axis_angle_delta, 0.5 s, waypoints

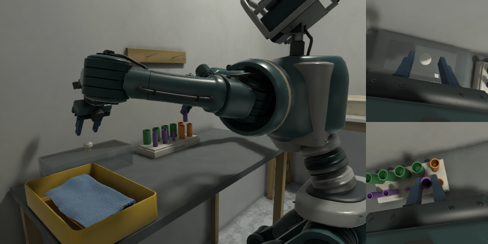R 551 -87 167, 57 0 -82, 1 -100 2, 21. L 581 375 157, 57 1 -82, 1 -100 0, 50. Base. Camera -237 741 345, 68 -70 -20, -72 -69 -2

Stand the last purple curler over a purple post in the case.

right position: -0.2 7.5 -0.7; rotation: -0.56 -0.82 0.05 0.5; gripper: 1.6
left position: 0.0 0.0 0.0
base: 0.0 0.0 0.0
